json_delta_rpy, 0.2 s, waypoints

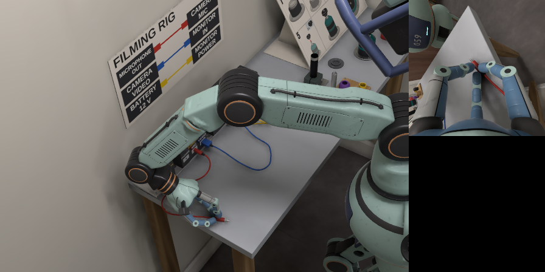R 413 116 19, -71 0 -70, 70 0 -71, 9, tips 0 -14 144, 10 6 144, -10 6 144. Base. Camera 92 975 1309, 24 -64 -73, -96 -25 -9

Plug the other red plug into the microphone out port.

{"arm": {"position": {"x": -1.5, "y": 0.8, "z": -4.6}, "rotation": {"roll": 0.0, "pitch": -0.1, "yaw": 0.0}, "grip": 0.08, "thumb": {"thumb_x": 0.0, "thumb_y": -0.5, "thumb_z": 2.9}, "index": {"index_x": 2.7, "index_y": 1.7, "index_z": 2.9}, "middle": {"middle_x": -2.8, "middle_y": 2.1, "middle_z": 2.9}}}
